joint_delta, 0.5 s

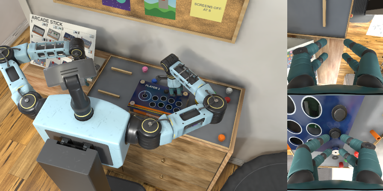R joints 86 57 -90 107 76 -95 45, 474 -282 98, 6 -23 -97, 99 9 4, 21, tips 19 -19 130, 19 19 130, -19 16 130, -19 -15 130. L joints 104 57 -97 125 -81 90 -112, 384 178 161, 0 0 -100, -100 0 0, 34, tips 18 25 131, 19 -25 131, -19 -25 131, -19 25 131. Torso joints 804. Base. Camera -392 -354 1227, 57 17 -81, 26 -96 -1

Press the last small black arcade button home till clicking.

R503501503499503496497479t500511499i500487498m500489498r500511498 Li500500500m500500500r500500500 B500500500
